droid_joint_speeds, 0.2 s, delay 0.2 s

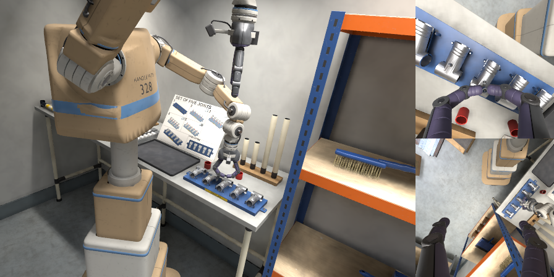R joints 149 12 -121 86 -84 58 61, 364 -189 541, 0 0 -100, 0 100 0, 126, tips 0 -74 146, 0 74 147. L joints 68 7 -99 59 -69 -13 141, 404 138 68, -1 0 -100, -100 2 1, 5, tips 0 12 130, 0 -10 130. Torso joints 698. Base. Camera 324 -867 670, -2 92 -39, 99 6 10

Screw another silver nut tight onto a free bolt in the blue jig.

[0.00, 0.00, 0.00, 0.00, 0.00, 0.00, 0.00, 0.00, 0.000, 0.000, 0.000, 0.000, 0.000, 0.000, -0.02, 0.00, -0.01, -0.02, 0.03, 0.00, -0.03, 1.00, 0.000, 0.000, 0.000, 0.000, 0.000, 0.000, 0.000, 0.000, 0.000, 0.00]
